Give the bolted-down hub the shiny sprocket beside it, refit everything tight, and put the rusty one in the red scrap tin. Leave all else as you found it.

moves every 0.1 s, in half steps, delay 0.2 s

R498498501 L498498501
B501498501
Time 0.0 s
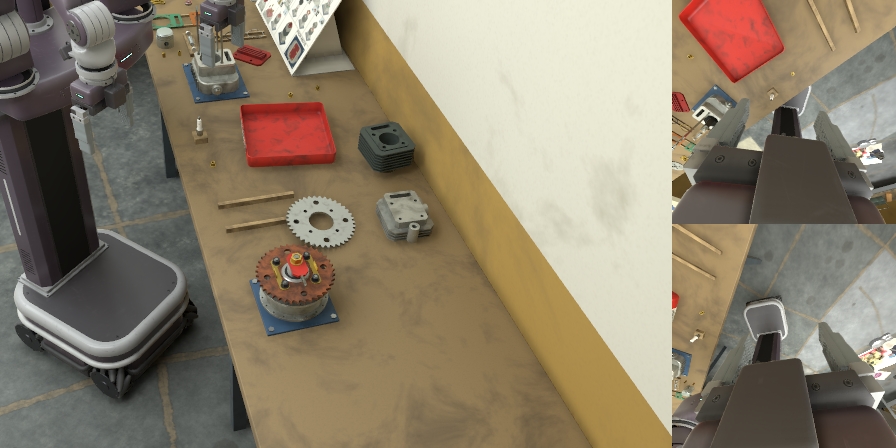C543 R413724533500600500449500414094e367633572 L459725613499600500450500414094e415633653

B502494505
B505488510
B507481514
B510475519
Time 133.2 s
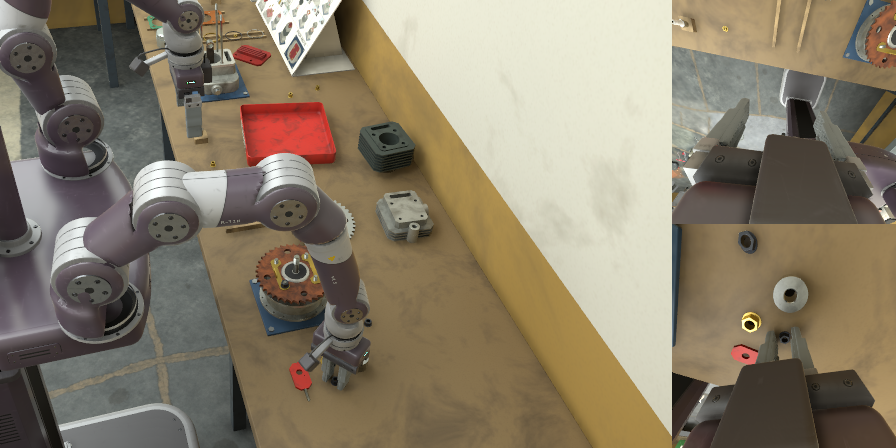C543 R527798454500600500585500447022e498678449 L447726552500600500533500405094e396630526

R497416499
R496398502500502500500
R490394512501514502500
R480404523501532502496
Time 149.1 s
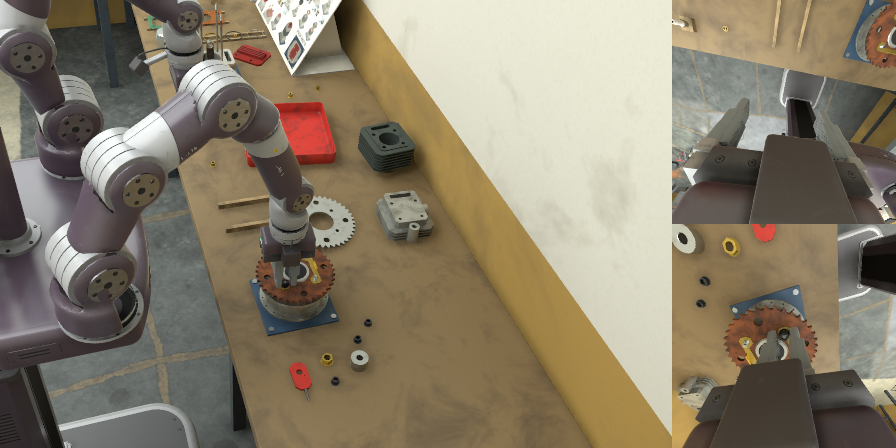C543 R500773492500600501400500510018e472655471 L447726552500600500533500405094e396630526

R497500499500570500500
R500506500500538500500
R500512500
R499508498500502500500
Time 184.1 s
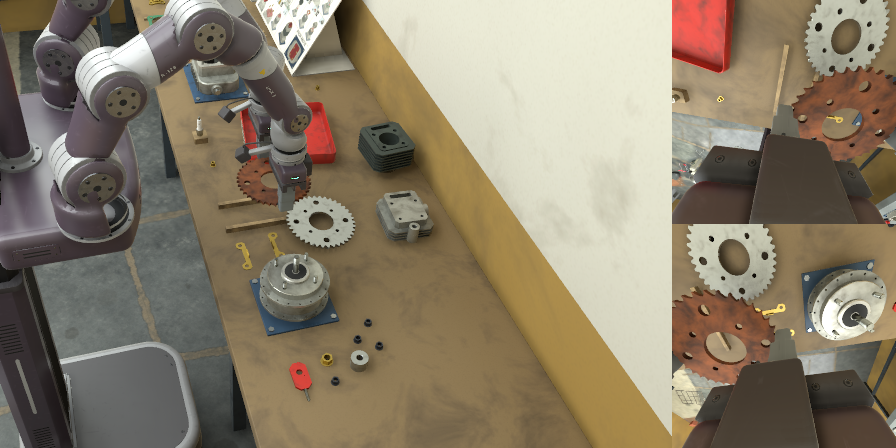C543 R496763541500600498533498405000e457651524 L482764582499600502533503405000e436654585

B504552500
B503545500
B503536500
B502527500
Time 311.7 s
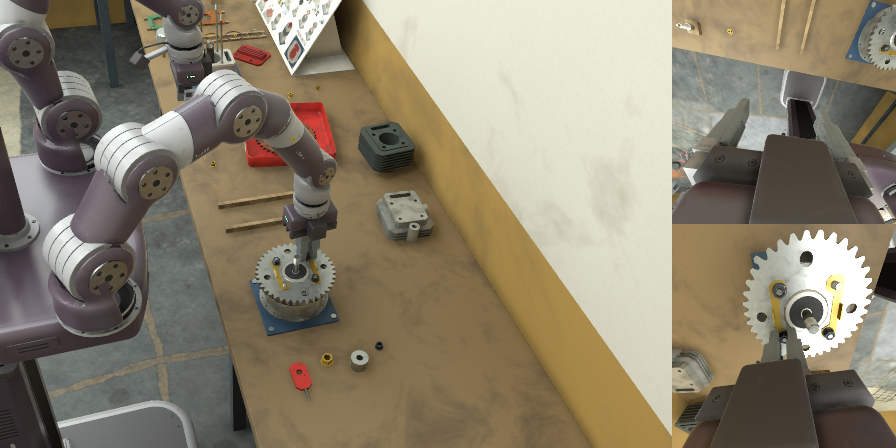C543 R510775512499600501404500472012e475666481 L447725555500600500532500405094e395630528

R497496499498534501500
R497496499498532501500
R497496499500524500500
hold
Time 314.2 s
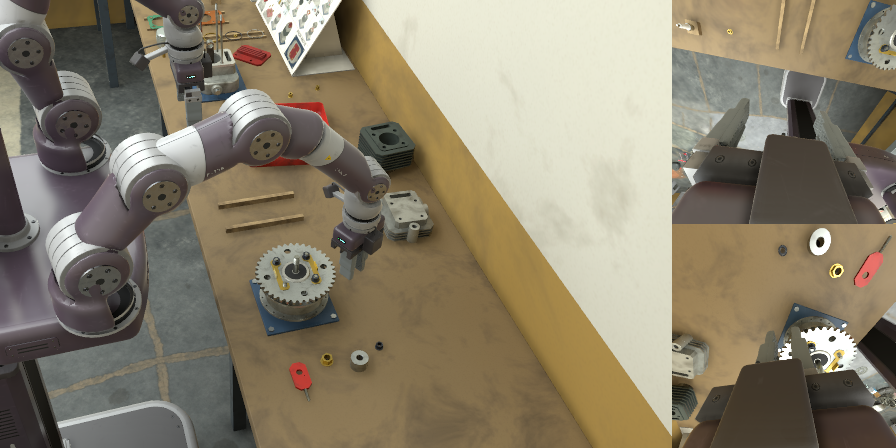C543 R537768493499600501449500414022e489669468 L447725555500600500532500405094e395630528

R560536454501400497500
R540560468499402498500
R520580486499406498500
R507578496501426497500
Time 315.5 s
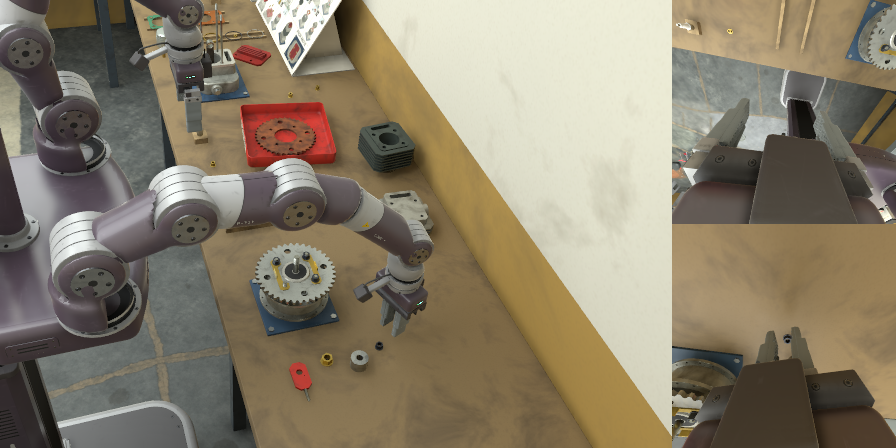C543 R554789480500600500563500422022e500691463 L447725555500600500532500405094e395630528

R473526478
R476528479
R485526488
R494520496
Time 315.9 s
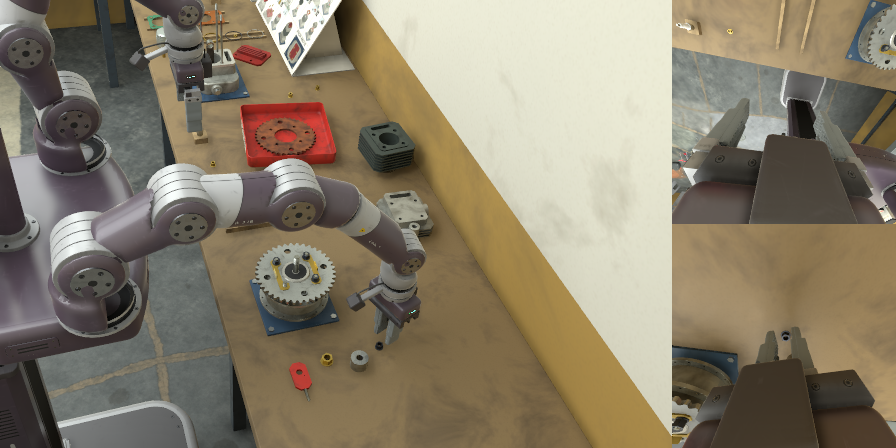C543 R550794477500600500563500422022e500691462 L447725555500600500532500405094e395630528

R497512499
hold
R497498499
R497498499500500500478
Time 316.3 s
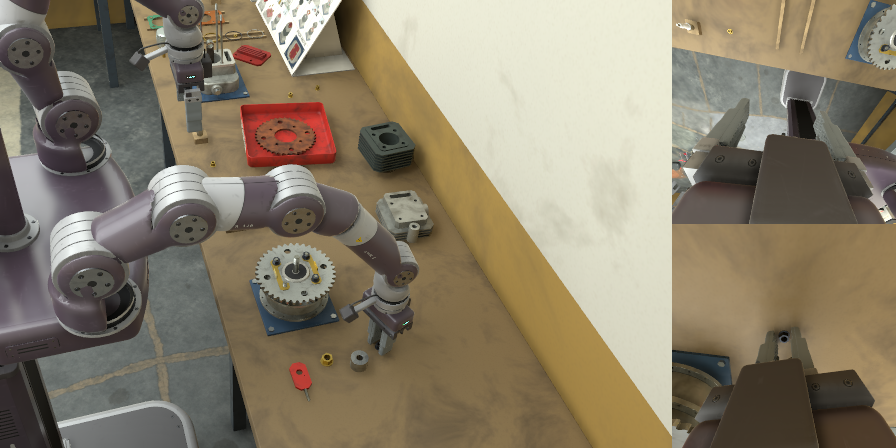C543 R549798476500600500563500422022e500693461 L447725555500600500532500405094e395630528

hold
hold
hold
hold
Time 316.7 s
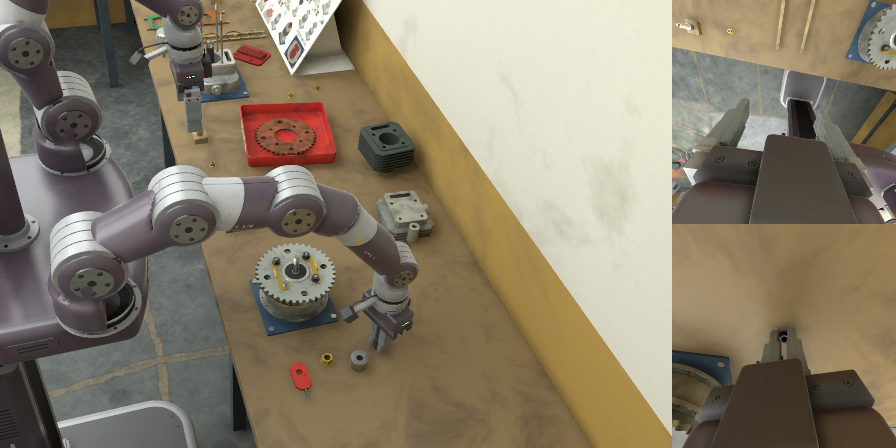C543 R549798475500600500563500422012e500693461 L447725555500600500532500405094e395630528

hold
R498476501
R498450501
R497420499
R495396498500498500500
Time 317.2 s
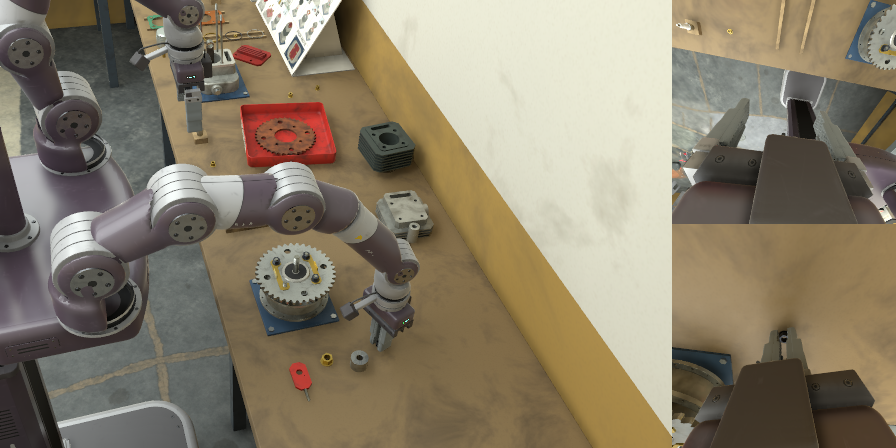C543 R549793476500600500563500422012e499689461 L447725555500600500532500405094e395630528

R489386501500484500500
R477394507501466502500
R456430515501436502500
R439468522501406502500
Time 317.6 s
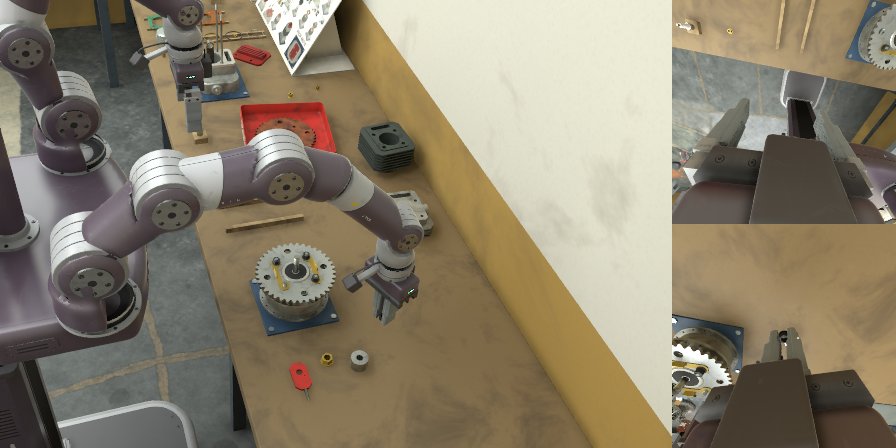C543 R546770476501600500572500431012e493671460 L447725555500600500532500405094e395630528

R431490524500392500500
R429496525500390500500
R429498523500392500500
R430498522501392502500
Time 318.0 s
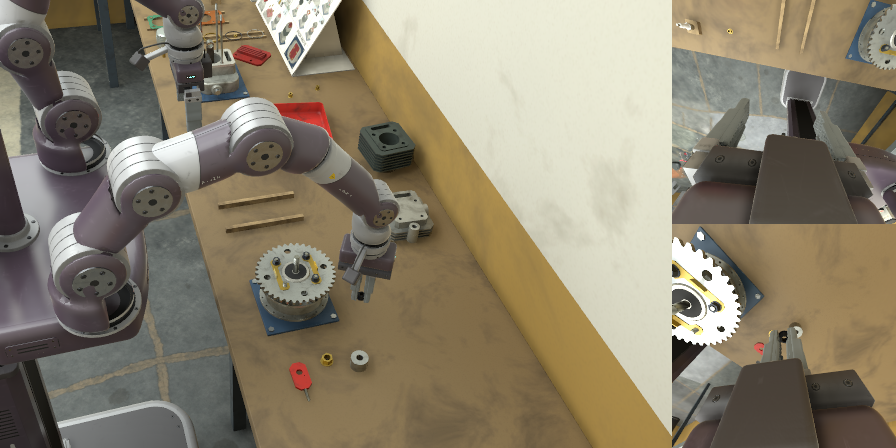C543 R530767482501600501599499511012e484662462 L447725555500600500532500405094e396630528

R431498524501392502500
R431498524500392500500
R429498523500390500500
R431498524501392502500
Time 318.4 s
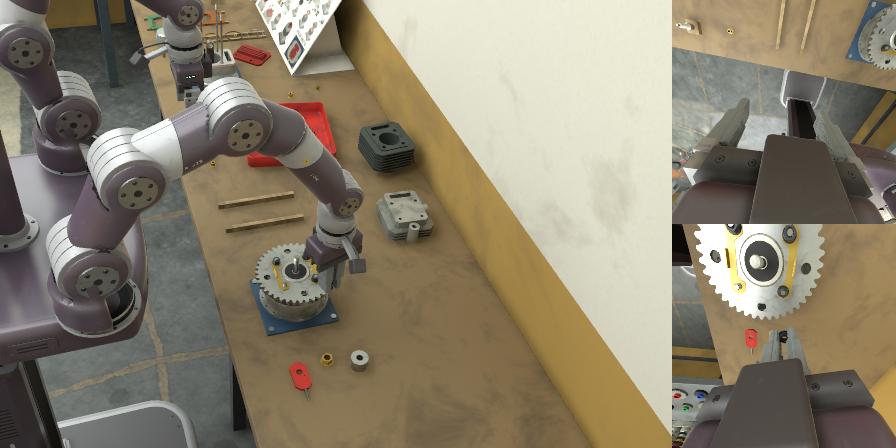C543 R515767487501600501559499581012e477657465 L447725555500600500532500405094e396630528

R433500523501398502500
R440504519500406500500
R457518513500434500500
R479528506501466502500
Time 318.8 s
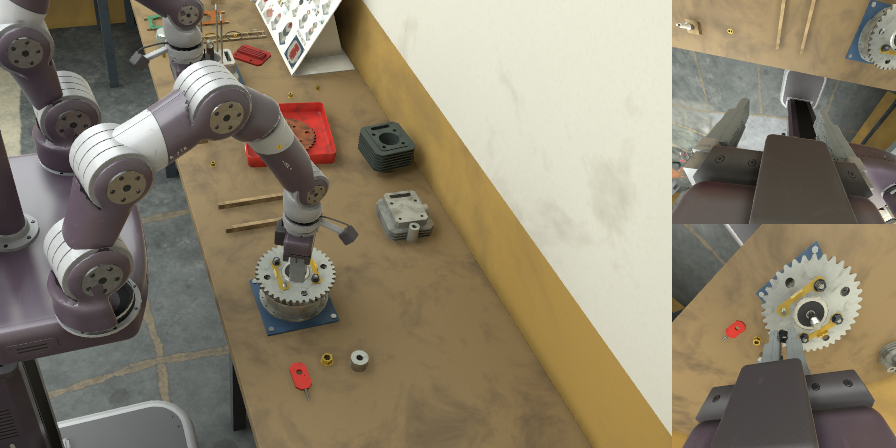C543 R503767492500600500496500600012e469654468 L447725555500600500532500405094e396630528

R492520502501488502500
hold
hold
hold
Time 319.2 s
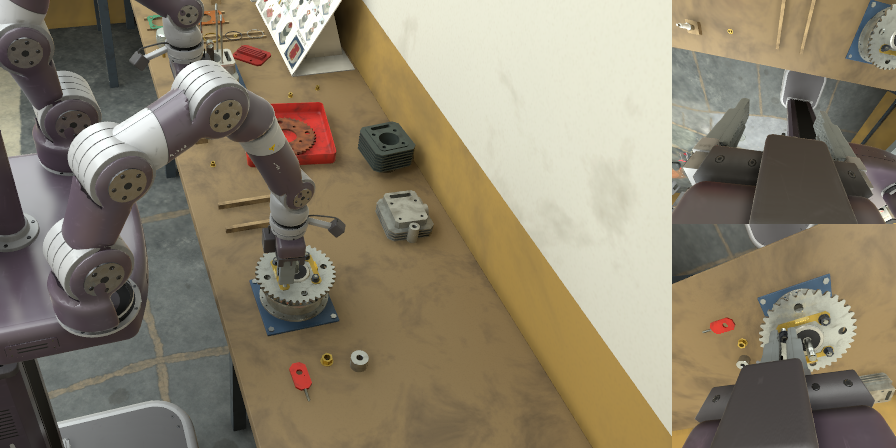C543 R500771493499600500480499598012e470656470 L447725555500600500532500405094e396630528

hold
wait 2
R499500498
R499504498
R499506498
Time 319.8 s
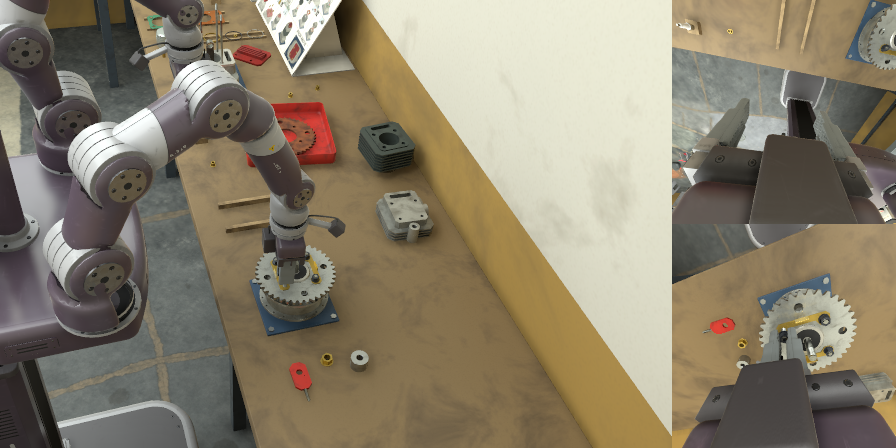C543 R500771493500600500481499598012e470656470 L447725555500600500532500405094e396630528

R499508498
R499508498
R499508498
R497508499
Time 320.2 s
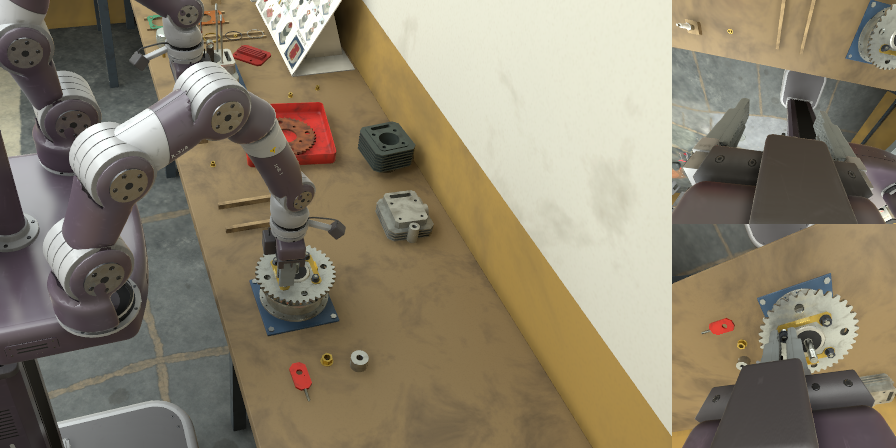C543 R500773493500600500481499598012e471657471 L447725555500600500532500405094e396630528

R497508499
hold
R499504498
hold
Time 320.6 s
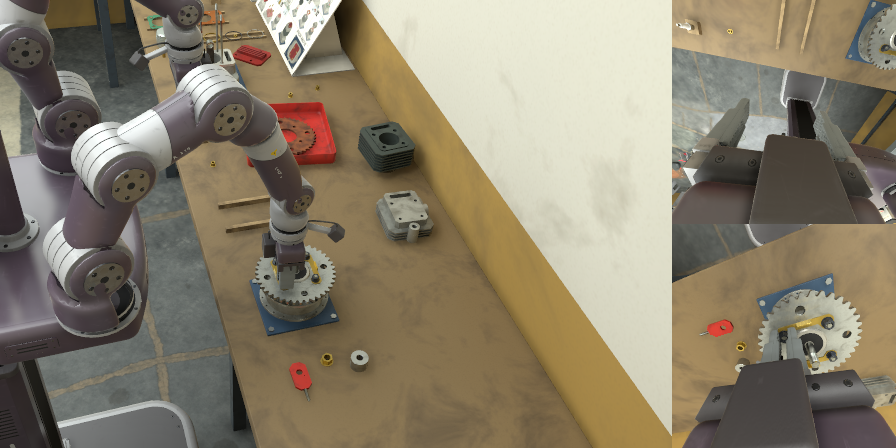C543 R500774493500600500481499598012e471658471 L447725555500600500532500405094e396630528

hold
R499504498500526500500
R499504498500556500500
R499504498500582500500
R499504498500602500500
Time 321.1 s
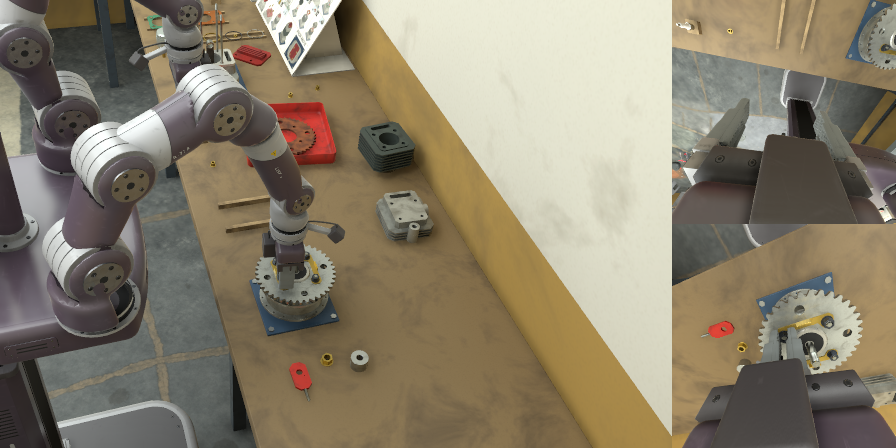C543 R500774493500600501494499600012e471658471 L447725555500600500532500405094e396630528

R497504499498612501500
R497504499498612501500
R497504499498612501500
R497502499498614501500
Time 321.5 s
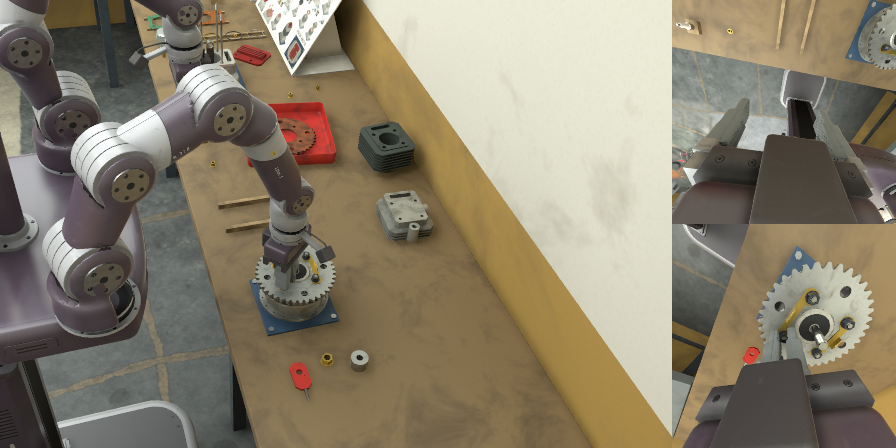C543 R500774493500600501572500569012e471658471 L447725555500600500532500405094e396630528

R497502499498614501500
R497502499498614501500
R497502499498614501500
R497502499500614500500
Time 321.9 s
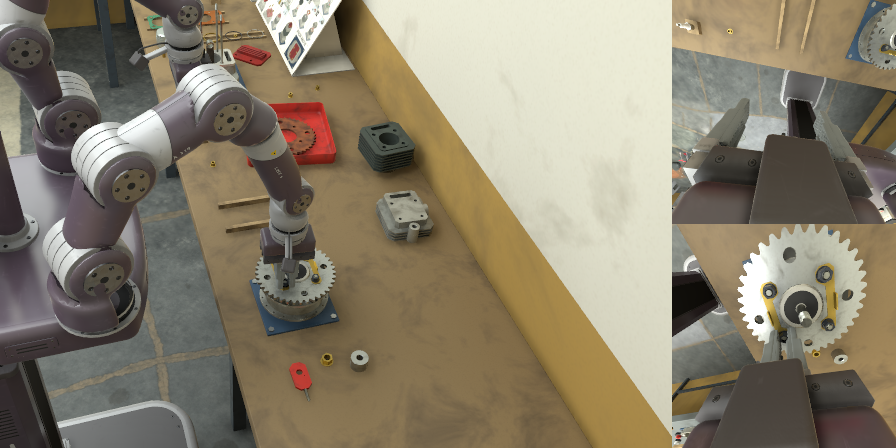C543 R500774492500600500600500501012e471658471 L447725555500600500532500405094e396630528

R497502499500614500500
R497502499500614500500
R497502499500614500500
R497502499499614503500
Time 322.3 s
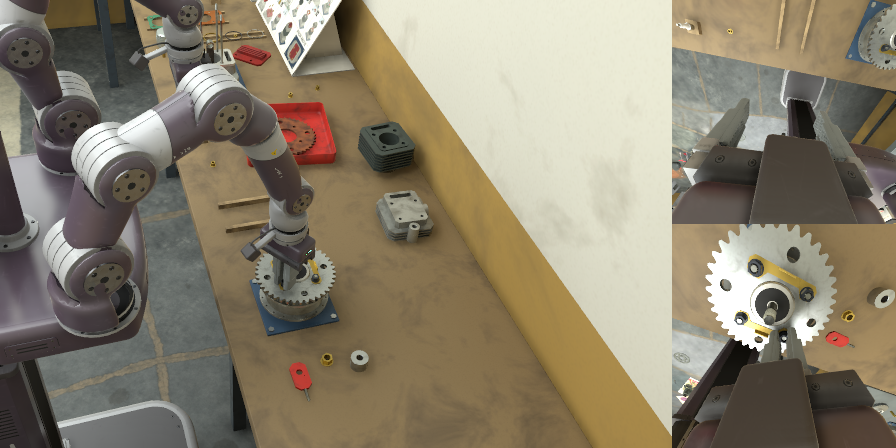C543 R500774493500600500558500419012e471658471 L447725555500600500532500405094e396630528

R497502499499614503500
R497500499500614500500
R497500499500614500500
R497500499498614501500
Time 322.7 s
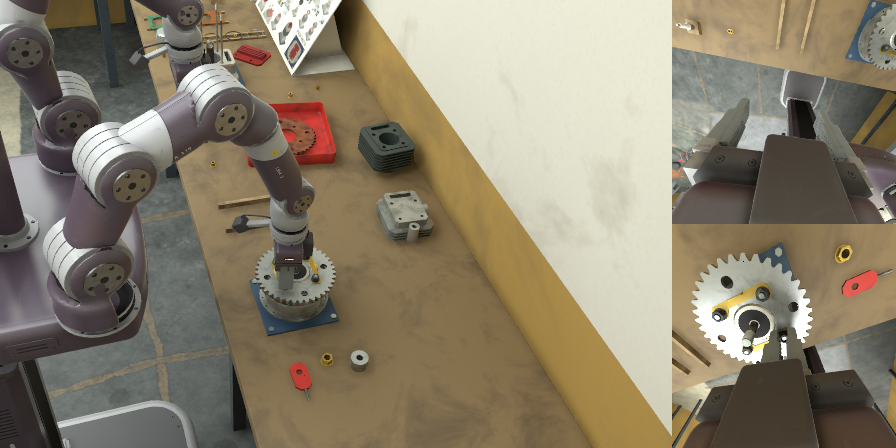C543 R500774493499600501487500401012e471658471 L447725555500600500532500405094e396630528

R497500499498614501500
R497500499500612500500
R497500499500612500500
R497500499498612501500
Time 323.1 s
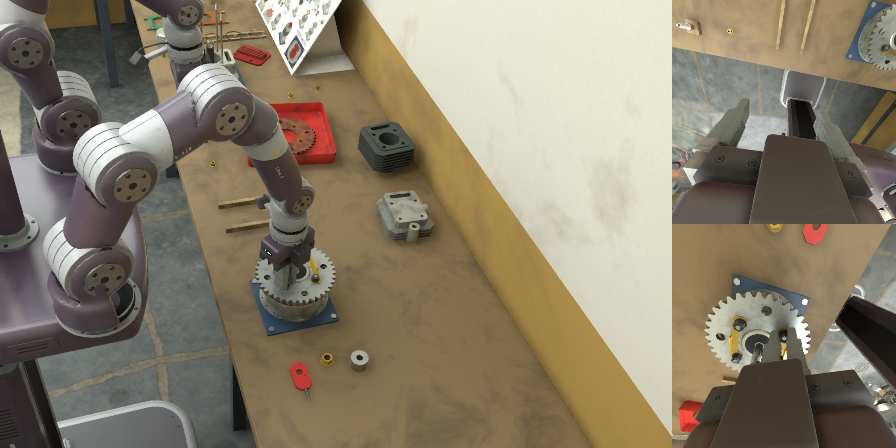C543 R500774493499600501416500446012e471657471 L447725555500600500532500405094e396630528

R496500497498612501500
R496500497498606501500
R496498497498588501500
R496498497500564500510
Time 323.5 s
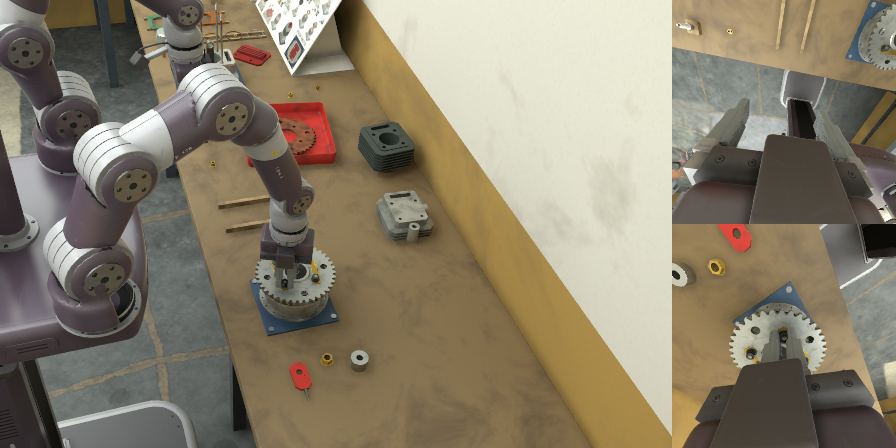C543 R500775493500600501404500527012e472657471 L447725555500600500532500405094e396630528

R496498497500534500506
hold
hold
hold
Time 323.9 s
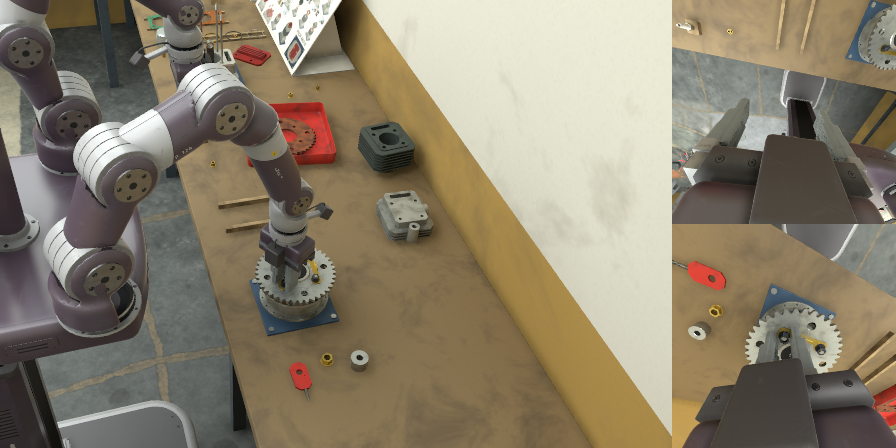C543 R500774492500600501422499562018e471657471 L447725555500600500532500405094e396630528

R500492500
R500486500500494500500
R497490499500470500500
R497496499500444500500
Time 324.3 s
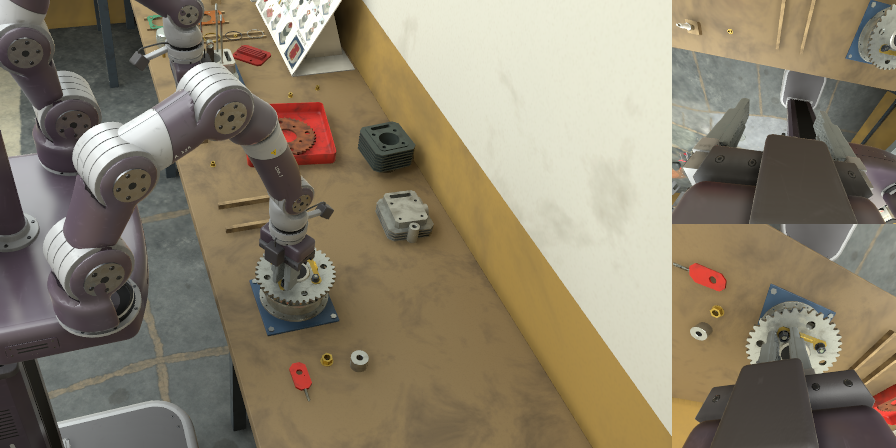C543 R500773493500600501421499561018e471656471 L447725555500600500532500405094e396630528

R499498498500416500500
R499498498502396499500
R499498498502390499500
R499498498500388500500
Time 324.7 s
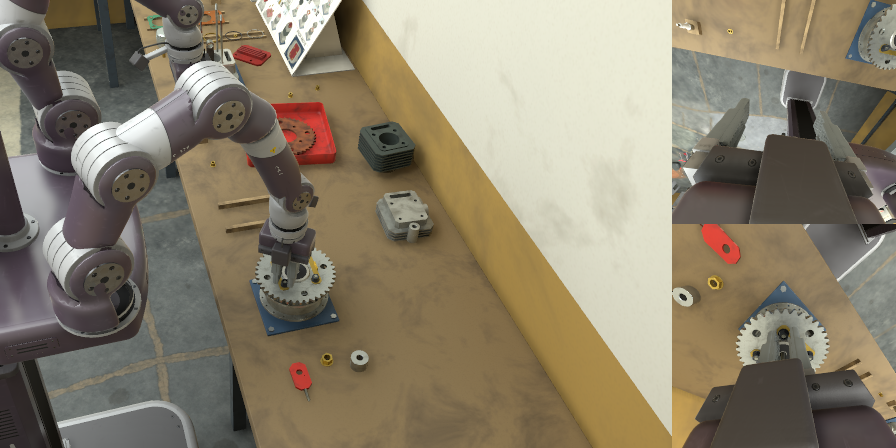C543 R500773493500600501400500505018e471656471 L447725555500600500532500405094e396630528

R499498498500386500500
R497500499501388502500
R497500499501388502500
R499498498502386499500
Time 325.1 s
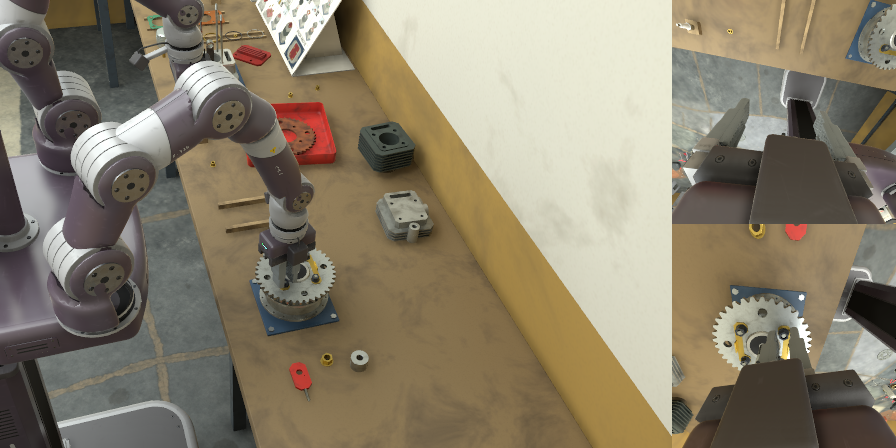C543 R500773492499600500430500428018e471656471 L447725555500600500532500405094e396630528

R499498498502388499500
R499498498500388500500
R499498498500388500500
R498498501502386499500
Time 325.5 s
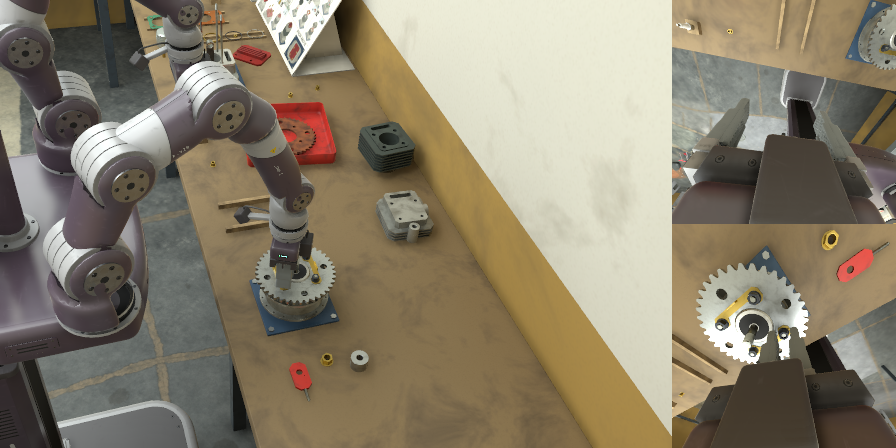C543 R500773492499600500509500400018e471656471 L447725555500600500532500405094e396630528

R497500499502386499500
R499500498500388500500
R499498498500388500500
R499498498500388500500
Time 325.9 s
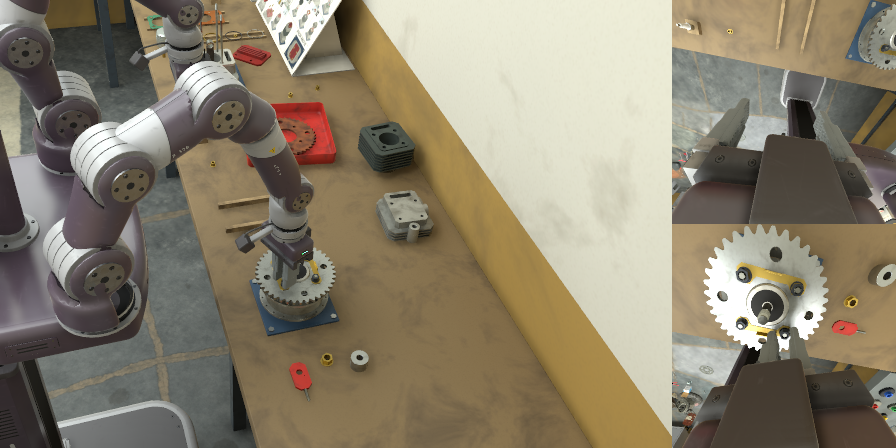C543 R500773492500600500581501442018e471656471 L447725555500600500532500405094e396630528

R499498498500388500500
R500498500502388499500
R498498501502386499500
R497500499500386500500
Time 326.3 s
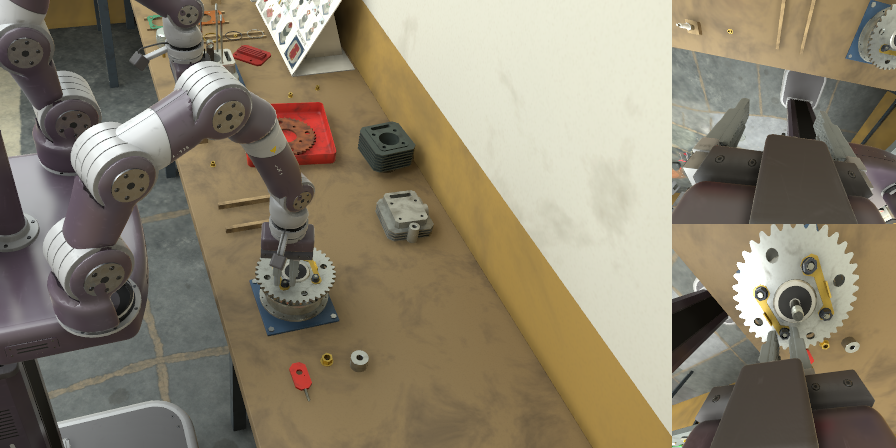C543 R500773493500600500597500524018e471656471 L447725555500600500532500405094e396630528

R499500498500388500500
R499498498502392499500
R499498498502408499500
R499500498500430500500
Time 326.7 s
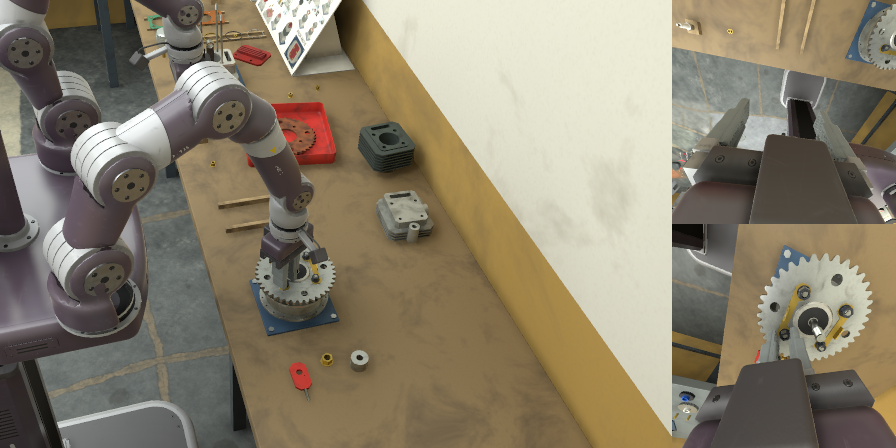C543 R500773493500600500546500589018e471656471 L447725555500600500532500405094e396630528

R499506498500460500500
R497510499
R497508499
hold
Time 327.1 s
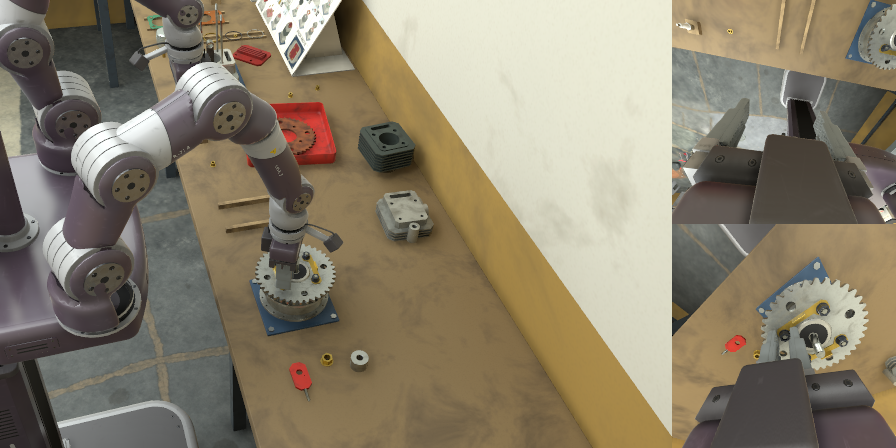C543 R500774492500600500514500599018e471657471 L447725555500600500532500405094e396630528

hold
hold
R500498500500500500482
hold
R499498498
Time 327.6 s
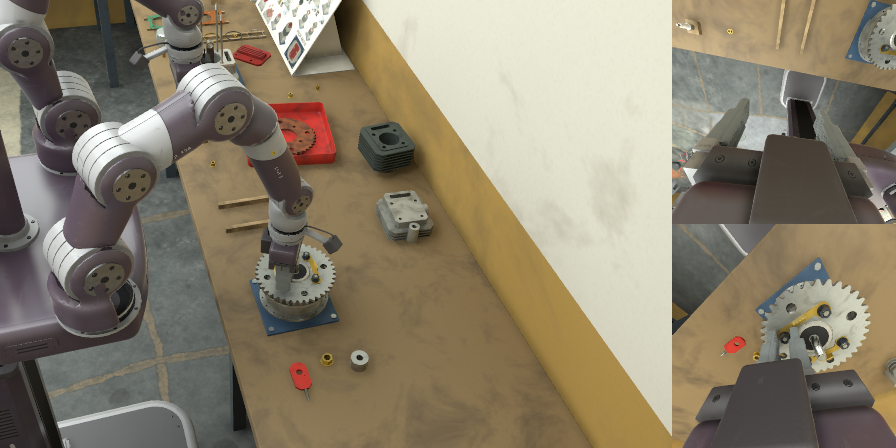C543 R500775493500600500514500599012e471658472 L447725555500600500532500405094e396630528

hold
R499498498500514500500
R499498498500540500500
R499498498500570500500
R499498498500596500500
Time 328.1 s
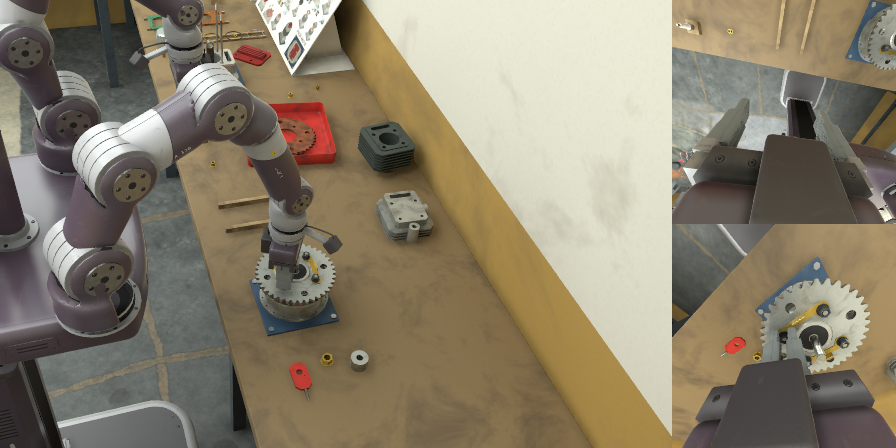C543 R500775493500600500523500597012e471658472 L447725555500600500532500405094e396630528

R499498498498608501500
R499498498498612501500
R498498496498614501500
R498498496498614501500
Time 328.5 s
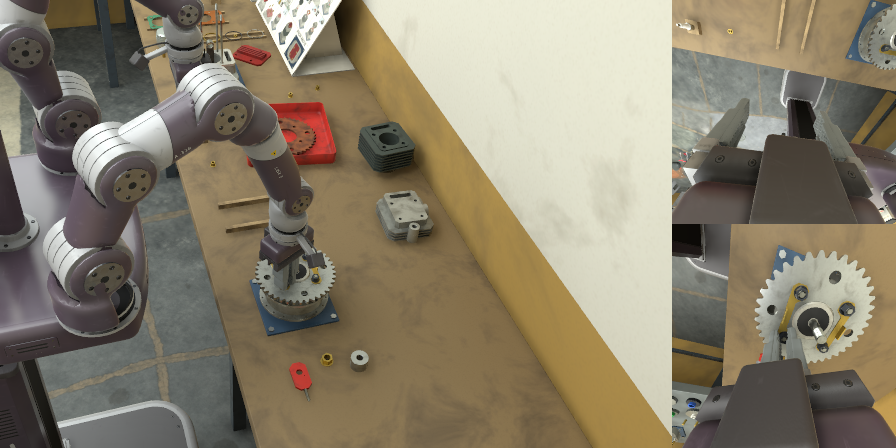C543 R500775493500600500588500548012e471658472 L447725555500600500532500405094e396630528

R498498496498614501500
R498498496498614501500
R496498497498614501500
R496498497498614501500
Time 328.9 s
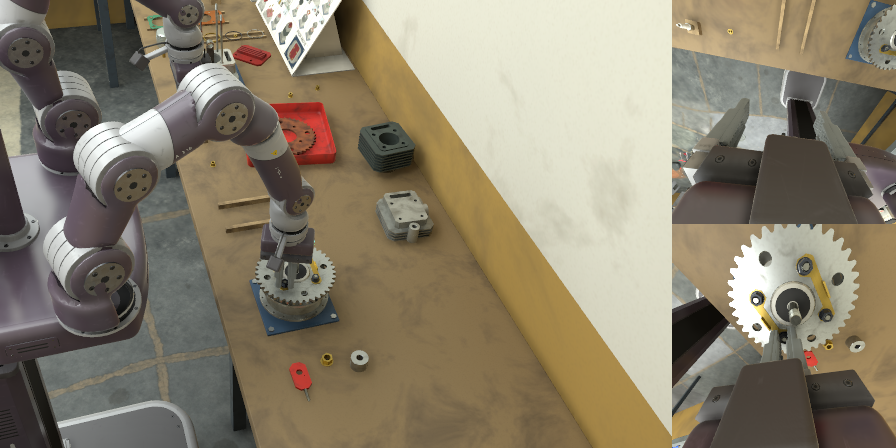C543 R500775493500600500597500474012e472658472 L447725555500600500532500405094e396630528

R496498497498614501500
R496498497498614501500
R496498497500614500500
R496498497499614498500
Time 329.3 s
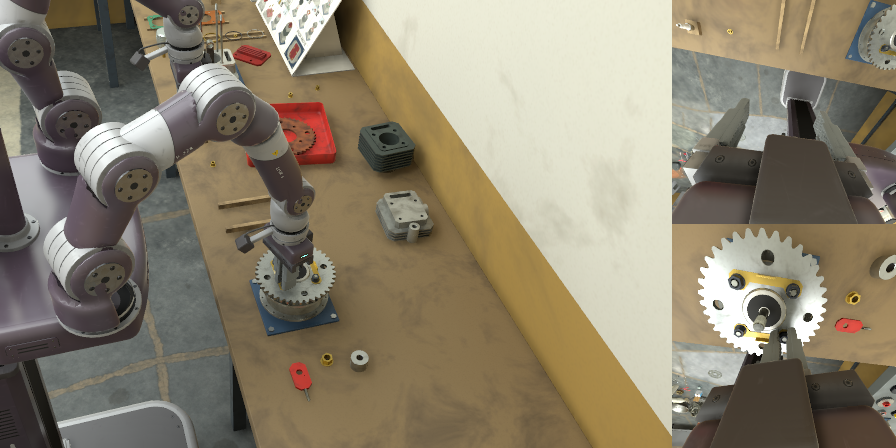C543 R501775493499600500543500410012e472658472 L447725555500600500532500405094e395630528

R495498498498614501500
R495498498498614501500
R496498500500614500500
R496498500500614500500
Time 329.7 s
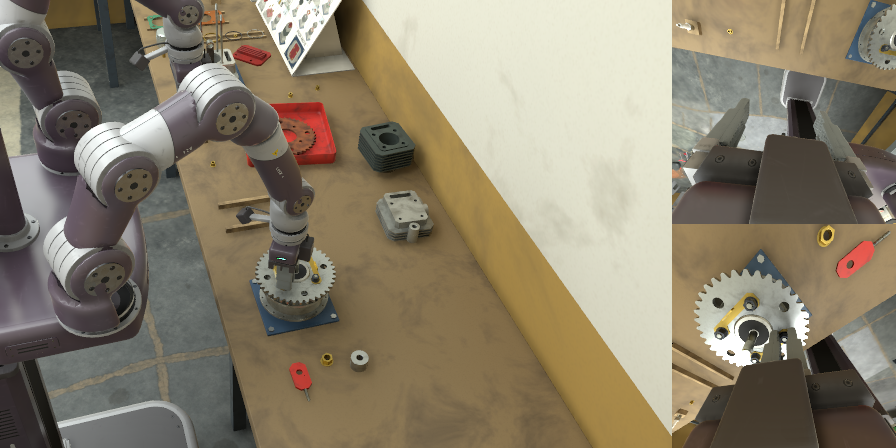C543 R501775492500600500449500414012e472658472 L447725555500600500532500405094e395630528

R496498500500614500500
R496498500500614500500
R496498500500614500500
R498498501500614500500
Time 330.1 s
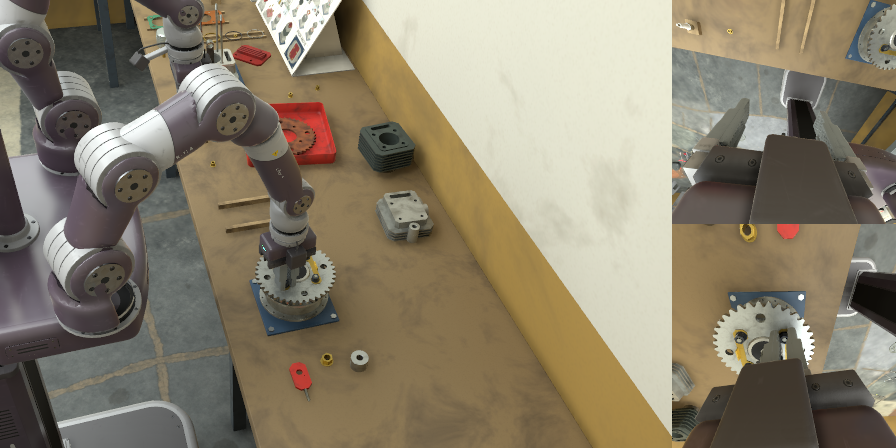C543 R500775492500600500401500484012e472658472 L447725555500600500532500405094e396630528

R498498501500600500500
R498498501500578500500
R498498501500550500510
R498498501500522500506
